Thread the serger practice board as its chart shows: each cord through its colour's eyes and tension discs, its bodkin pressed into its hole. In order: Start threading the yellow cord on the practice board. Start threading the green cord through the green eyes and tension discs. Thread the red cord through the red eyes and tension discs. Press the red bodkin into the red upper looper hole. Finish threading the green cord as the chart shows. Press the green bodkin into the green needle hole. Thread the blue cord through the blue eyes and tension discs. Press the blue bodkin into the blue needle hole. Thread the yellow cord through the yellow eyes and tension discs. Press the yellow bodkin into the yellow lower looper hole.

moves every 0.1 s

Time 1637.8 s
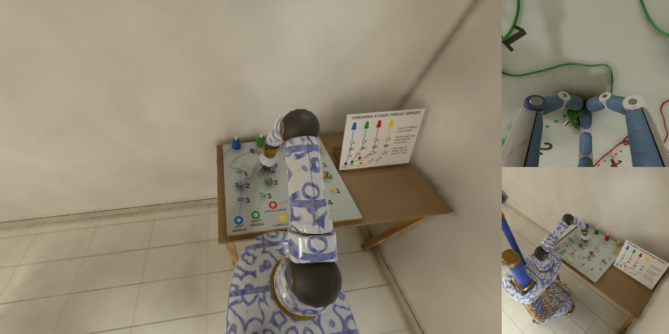C551 R522698402498598521580489559009t500487633i509505631m489507633e530576337 E494551

hold
hold
hold
R500501500496500500500t500501500
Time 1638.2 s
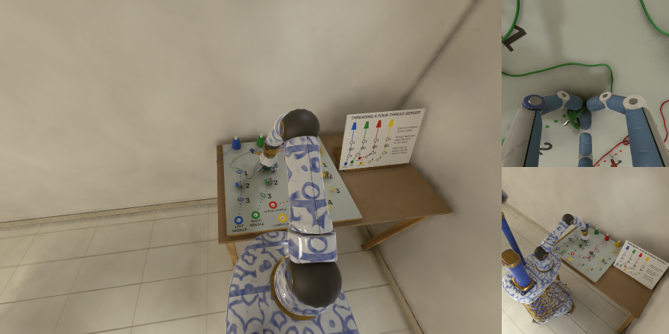C551 R522698402498598520580490559010t500486633i510505631m488507633e530576337 E494551

R501501500492500500500m501500500
R501501501491500499500e504511506
R500501501492500499500
R500501500495500499500m500499499
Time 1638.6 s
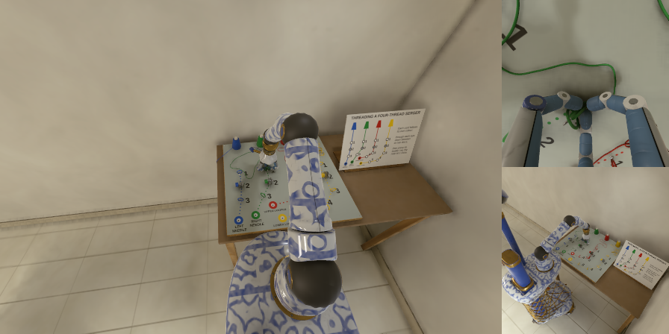C551 R522699402499600508580496560010t500487633i510505631m488508633e531580339 E494551

hold
hold
hold
Rt500500499
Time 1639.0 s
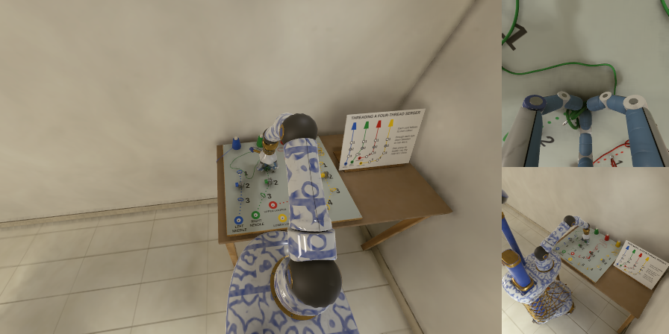C551 R522699402499600507580496560010t500487633i510505631m488508632e530581339 E494551

Ri499500500
Rm500498500
hold
hold
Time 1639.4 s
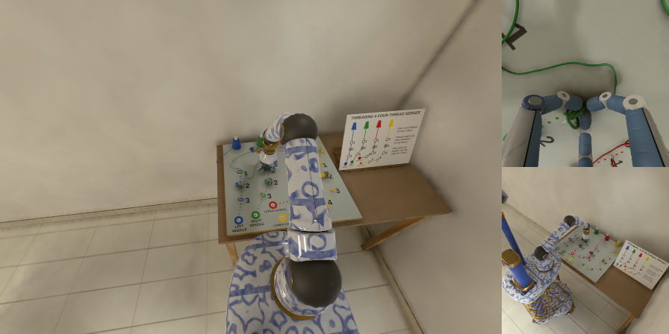C551 R522699402499600507580496560010t500486632i510505631m488507632e530581339 E494551

Rm501499500
Rt500499500i501501500m499500500
hold
R500500499t500499500
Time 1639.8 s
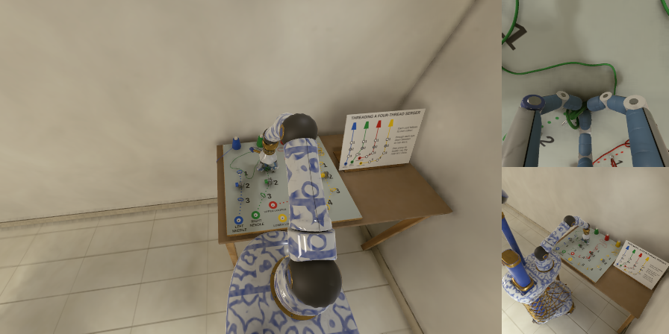C551 R522699402499600507580496560012t500485632i510506631m487507632e530581339 E494551

R500500499501500500500
Ri501500500
Rm500501500
hold
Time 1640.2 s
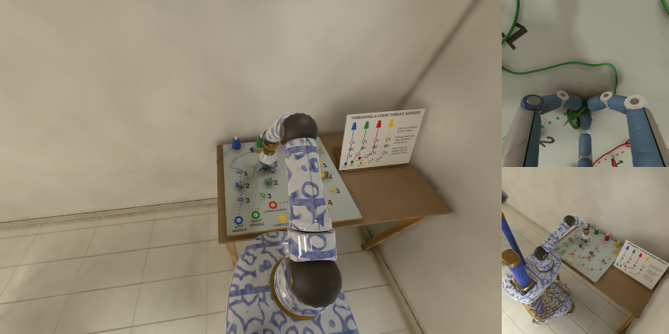C551 R522699402499600508580496560013t500485632i511506631m487508632e530580339 E494551

hold
hold
hold
hold
hold
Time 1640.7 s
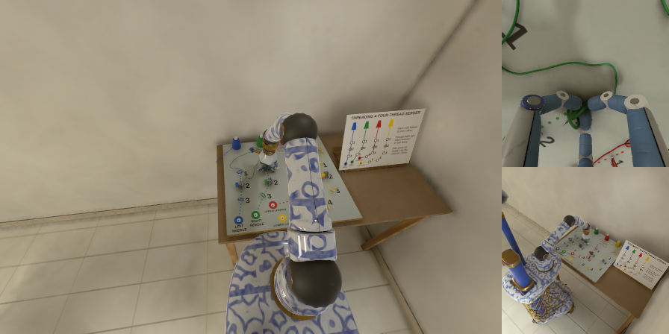C551 R522699402499600508580496560013t500485632i511506631m487508632e530580339 E494551

R501500499501500501500t500498500i501501500m499500500
R501500498503500501500
R501500499
Ri502501500
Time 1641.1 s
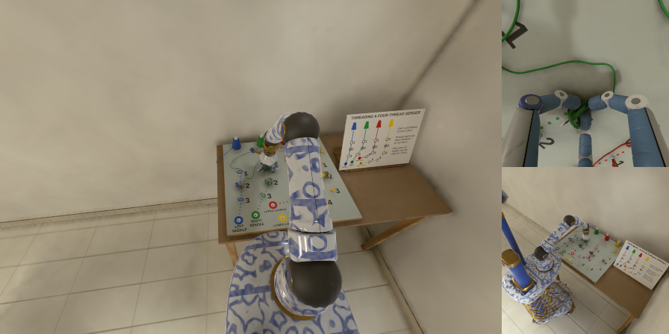C551 R523699402499599511580495560015t500483632i512507631m486508632e531579338 E494551

hold
Rt500500501
hold
hold
